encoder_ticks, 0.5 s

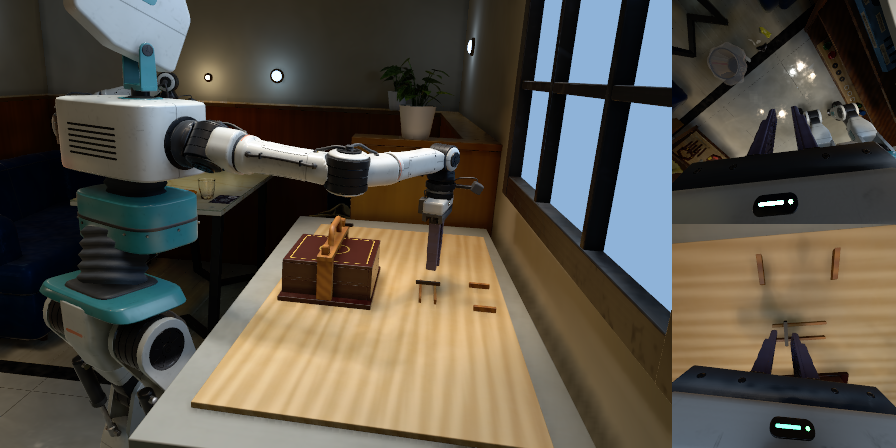R joints 59 81 -56 70 -95 91 -113, 399 -630 80, 0 0 -100, -98 -18 0, 26. L joints 93 61 -72 111 -81 108 49, 407 294 214, 1 0 -100, -5 -100 0, 28. Torso joints 353. Base. Camera -768 -1063 519, 82 50 -27, 53 -85 4
2716,2969,1413,2841,963,3088,763,26,3111,2746,1224,3314,1127,3280,2603,28,353,0,0,2048

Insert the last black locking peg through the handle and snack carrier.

2753,2948,1345,2768,972,3055,574,26,3112,2746,1224,3314,1127,3281,2602,28,353,0,0,2048
